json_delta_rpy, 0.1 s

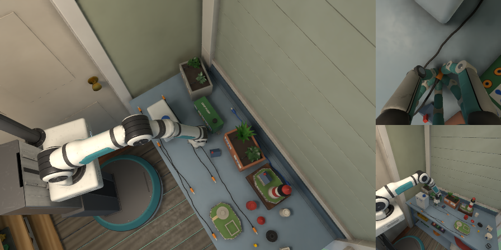R 647 40 29, -4 15 -99, 100 -8 -5, 9, tips 0 -13 146, 22 -7 144, 7 10 147, -6 9 145, -11 -4 145. Base. Camera 529 -333 1474, 7 32 -95, 95 -32 -4

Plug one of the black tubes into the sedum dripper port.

{"arm": {"position": {"x": -0.2, "y": 0.1, "z": 6.2}, "grip": 0.00}}
